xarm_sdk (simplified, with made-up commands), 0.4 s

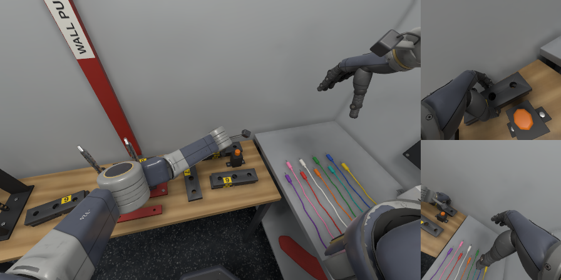R 418 -420 1147, 0 0 -100, 100 0 0, 96, tips 15 -12 123, 21 106 124, 4 106 125, -13 107 122, -28 104 102. L 603 -180 787, 2 -16 -99, -100 2 -2, 48, tips 15 -16 124, 24 -79 125, 6 -79 125, -10 -40 63, -21 -39 57. Base. Head -12 48. Camera 111 -20 1417, 66 -14 -74, -22 -98 0
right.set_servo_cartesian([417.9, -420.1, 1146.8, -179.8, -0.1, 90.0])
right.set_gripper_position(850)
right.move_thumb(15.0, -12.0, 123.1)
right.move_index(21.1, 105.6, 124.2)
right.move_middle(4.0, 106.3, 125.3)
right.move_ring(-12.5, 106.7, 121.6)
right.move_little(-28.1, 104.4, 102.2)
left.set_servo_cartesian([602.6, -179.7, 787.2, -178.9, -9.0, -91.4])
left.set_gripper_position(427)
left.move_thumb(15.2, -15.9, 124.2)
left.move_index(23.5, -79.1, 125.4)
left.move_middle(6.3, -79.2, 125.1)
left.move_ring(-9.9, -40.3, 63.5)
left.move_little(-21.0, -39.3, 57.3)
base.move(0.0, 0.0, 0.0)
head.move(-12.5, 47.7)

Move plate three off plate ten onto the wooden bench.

right.set_servo_cartesian([418.3, -420.4, 1146.6, -179.8, -0.1, 90.0])
right.move_thumb(14.9, -12.0, 123.1)
left.set_servo_cartesian([598.8, -180.1, 826.8, -179.0, -9.0, -91.4])
left.set_gripper_position(294)
left.move_thumb(18.2, -53.9, 112.2)
left.move_index(21.5, -57.1, 120.4)
left.move_middle(5.3, -59.2, 119.1)
left.move_ring(-9.8, -40.2, 58.8)
left.move_little(-20.6, -39.3, 53.8)
base.move(0.1, -0.1, 0.0)
